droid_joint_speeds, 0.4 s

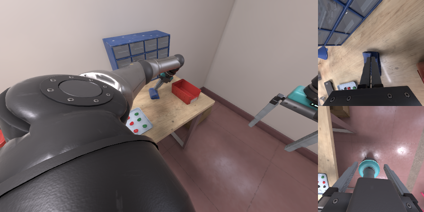R joints 94 18 -83 93 -86 98 -105, 401 5 989, 0 0 -100, 0 -100 0, 80. L joints 61 51 -61 43 46 -99 -128, 377 553 826, -36 39 -84, 79 -35 -50, 2. Torso joints 211. Camera 56 66 1261, 40 56 -72, 82 -58 0

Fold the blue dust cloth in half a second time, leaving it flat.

[0.00, 0.00, 0.00, 0.00, 0.00, 0.00, 0.00, 0.00, -0.01, -0.12, -0.01, -0.21, -0.02, 0.11, -0.06, 1.00, 0.000]
